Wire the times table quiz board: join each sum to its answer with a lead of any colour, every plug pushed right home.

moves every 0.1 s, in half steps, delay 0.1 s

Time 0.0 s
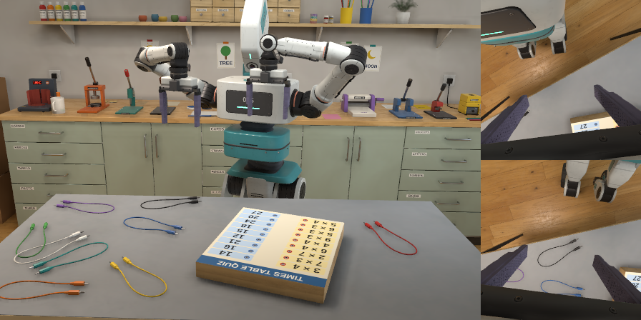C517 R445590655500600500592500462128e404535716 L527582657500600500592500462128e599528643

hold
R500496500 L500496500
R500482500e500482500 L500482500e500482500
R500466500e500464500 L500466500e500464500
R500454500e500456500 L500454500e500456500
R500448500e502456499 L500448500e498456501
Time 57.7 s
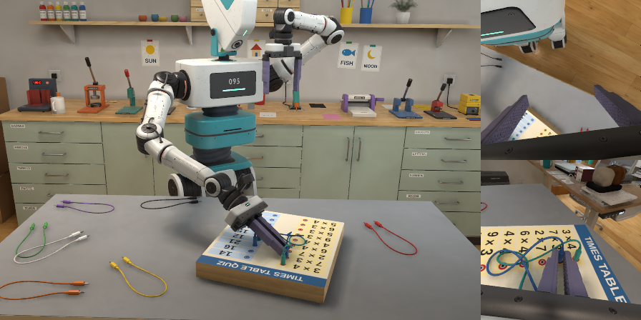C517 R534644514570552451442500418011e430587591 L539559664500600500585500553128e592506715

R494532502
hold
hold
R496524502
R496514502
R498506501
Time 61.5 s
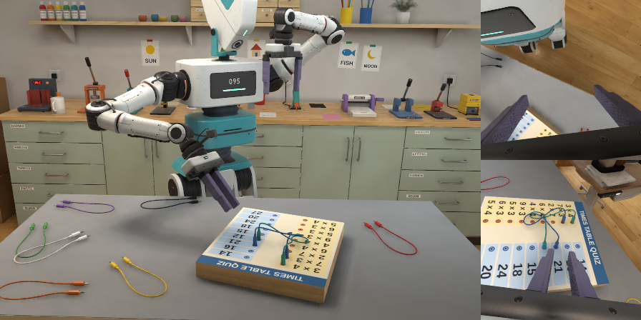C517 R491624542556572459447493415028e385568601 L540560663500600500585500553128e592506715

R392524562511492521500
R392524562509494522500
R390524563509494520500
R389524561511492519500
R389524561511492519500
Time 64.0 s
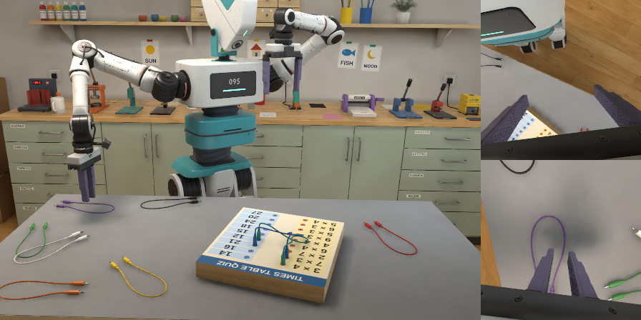C517 R368648611500600500475500403028e359527663 L540560663500600500585500553128e592506715

R499504498
R501522493
R502542488500502500500
R502550490
R500546496
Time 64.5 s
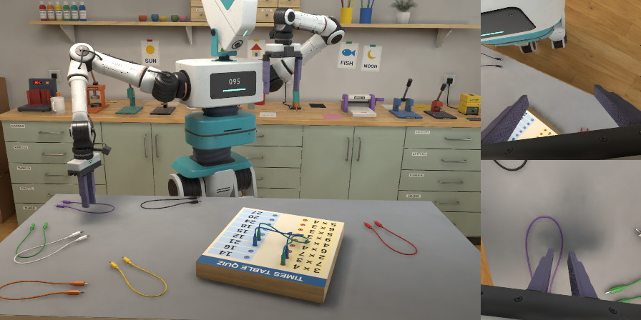C517 R369654610500600500475500403028e358529659 L540560663500600500585500553128e592506715

R500532500
R500520500
R500510500
R500508500500500500472
hold
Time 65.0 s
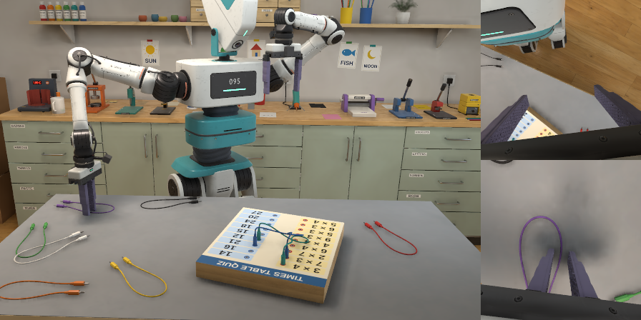C517 R368660609500600500475500403028e357533653 L540560663500600500585500553128e592506715

hold
hold
hold
hold
hold
hold
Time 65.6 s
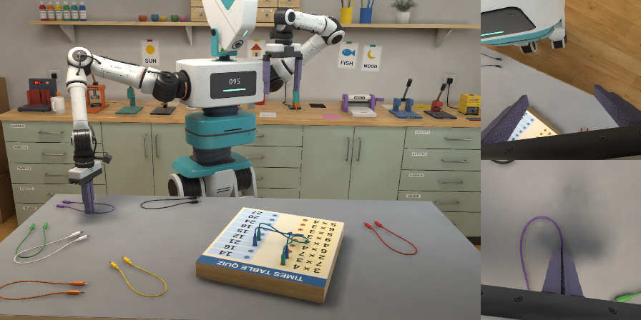C517 R369660610500600500474500403003e357533653 L540560663500600500585500553128e592506715

R508490494
R519472489e500492515
R541454480500502500500e501490513
R565446470e502494499
R587462460500502500500e501510471
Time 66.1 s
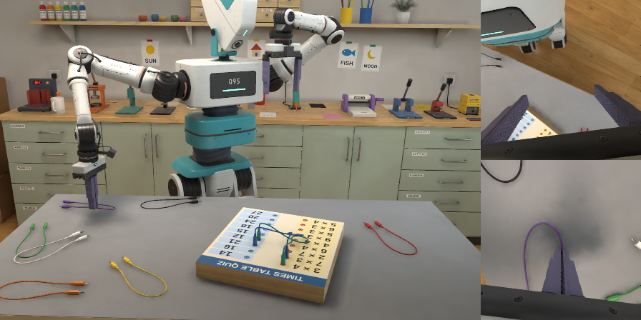C517 R375653606500600500474500404003e358531655 L540560663500600500585500553128e592506715

R603482451500504500500e500530444
R612494447500504500500
R614498447
R615500448499504498500
R614502447
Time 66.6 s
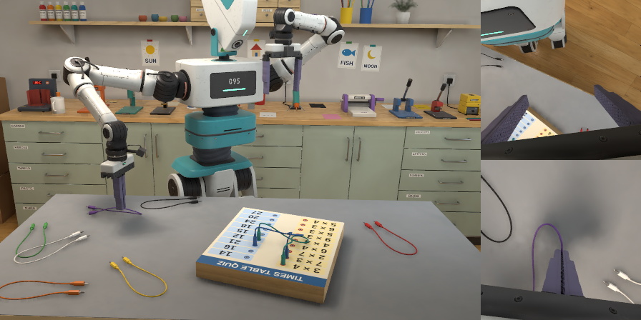C517 R408649591500600500470500404002e360543634 L540560663500600500585500553128e592505715

R614502447500504500500
R614500447500504500500
R614500447
R615500448497504499500
R615500448e582552423
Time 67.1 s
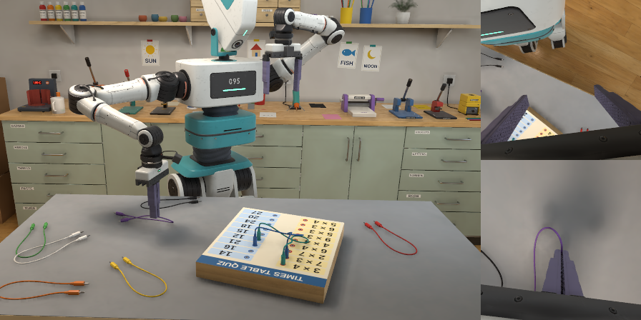C517 R439649576500600500467500406002e375563609 L540560663500600500585500553128e592505715

R614502447499502498500e592548430
R612506447499504498500e598542438
R604516453
R589530460498502501500
R567546469
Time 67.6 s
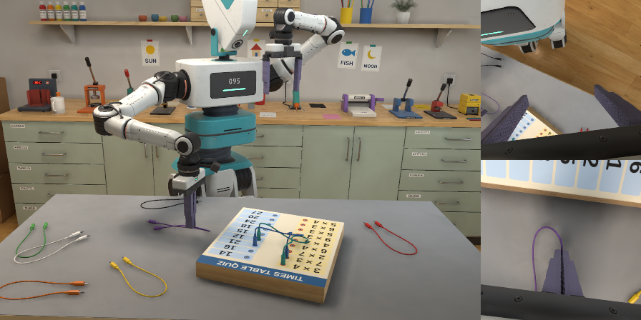C517 R466651563500600501464501407002e396572595 L540560663500600500585500553128e592505715

R541544480
R519534489
R506518498
R500506500499500498500
hold
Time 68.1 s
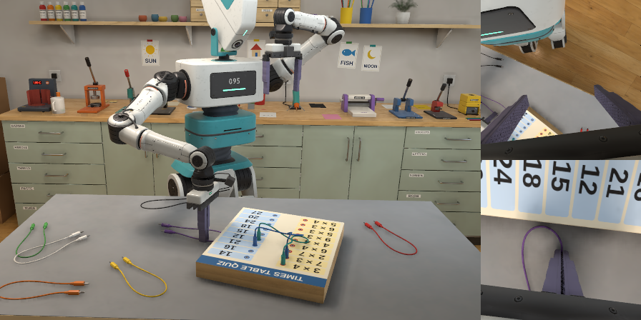C517 R474660559500600500464500407002e408578592 L540560663500600500585500553128e592505715

hold
hold
hold
hold
hold
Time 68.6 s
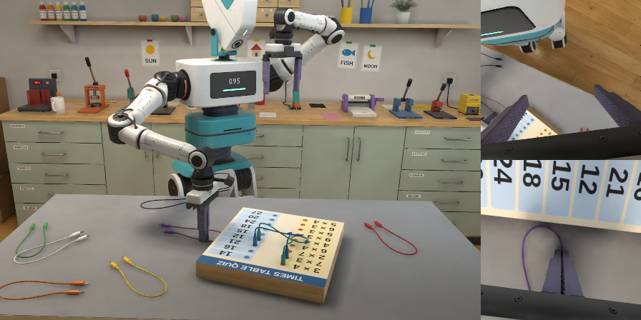C517 R474660559500600500464500407002e408578592 L540560663500600500585500553128e592505715

R499498498500500500525
hold
R500500500
hold
hold
hold
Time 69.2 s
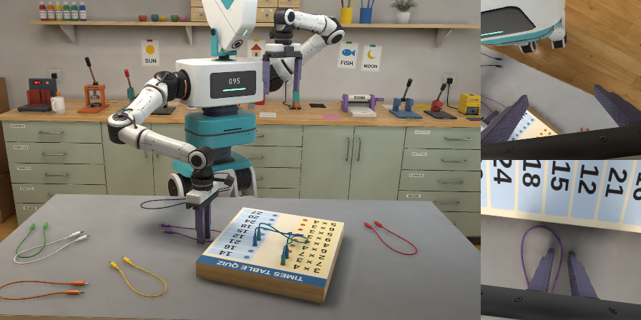C517 R474660559500600500464500407027e408578592 L540560663500600500585500553128e592505715

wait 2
R500490500
R496478502
R485464504501500506500
R471458513504498514500
R452462521509494527500
